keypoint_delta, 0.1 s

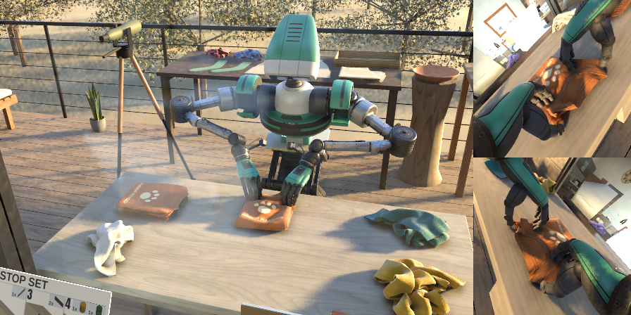R 38 907 1499, 8 99 -13, 31 -15 -94, 52, tips 15 14 124, 21 80 125, 4 80 125, -13 81 122, -28 83 109. L 171 911 1458, -12 99 -7, 66 13 74, 53, tips 15 -13 125, 21 -80 125, 4 -80 125, -13 -81 121, -27 -83 109. Base. Camera 1733, -2 45 89, 100 4 0

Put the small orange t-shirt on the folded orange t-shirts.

R500503500498501504501500495t500500500i501500500m500500500r500500500l500500500 L499504500497500497503501504t500500500i500500500m500500500r500500500l500500500 B500500500
